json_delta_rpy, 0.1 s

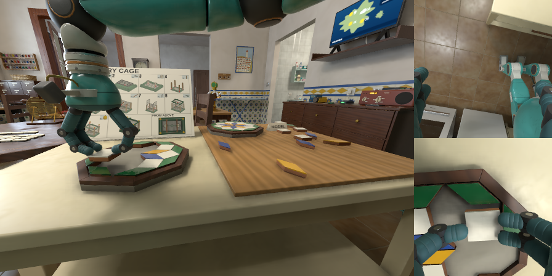R 511 75 43, 0 1 -100, 37 93 0, 32, tips 0 -25 130, 12 24 131, -12 24 131. L 289 356 267, 0 0 -100, 0 -100 0, 126, tips 0 75 145, 12 -74 147, -12 -74 147. Base. Head -19 16. Camera 181 -30 155, 91 -31 -27, -32 -95 0

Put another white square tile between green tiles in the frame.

{"right": {"position": {"x": 0.6, "y": 1.7, "z": -0.9}, "rotation": {"roll": -0.1, "pitch": 0.2, "yaw": 0.2}, "grip": 0.13}}
